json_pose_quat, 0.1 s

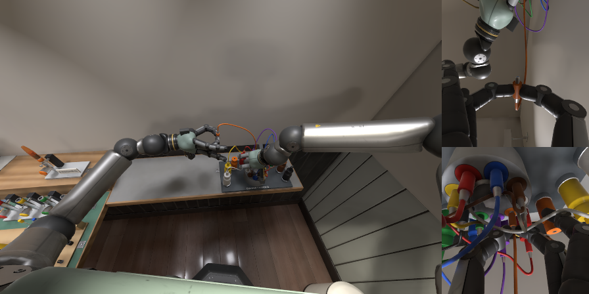R 584 -98 950, 50 20 -84, -21 97 10, 2, tips 0 -13 145, 23 44 147, 0 6 145, -23 46 147. L 538 45 1146, 24 -97 4, 97 24 4, 4, tips 0 14 128, 23 -88 141, 0 -8 129, -23 -78 145. Base. Camera 135 7 1512, 69 6 -72, 8 -100 0
{"right": {"position": [0.584, -0.098, 0.950], "rotation": [0.269, -0.090, 0.956, 0.077], "gripper": 0.002, "thumb": [0.000, -0.013, 0.145], "index": [0.023, 0.044, 0.147], "middle": [0.000, 0.006, 0.145], "ring": [-0.023, 0.046, 0.147]}, "left": {"position": [0.538, 0.045, 1.146], "rotation": [0.576, 0.438, 0.536, -0.434], "gripper": 0.004, "thumb": [0.000, 0.014, 0.128], "index": [0.023, -0.088, 0.141], "middle": [0.000, -0.008, 0.129], "ring": [-0.023, -0.078, 0.145]}, "base": [0.000, 0.000, 0.000]}

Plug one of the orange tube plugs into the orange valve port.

{"right": {"gripper": 0.014, "thumb": [0.000, -0.020, 0.145], "middle": [0.000, 0.015, 0.145]}, "left": {"gripper": 0.000, "thumb": [0.000, -0.001, 0.119], "index": [0.023, -0.089, 0.140], "middle": [0.000, 0.018, 0.105]}}
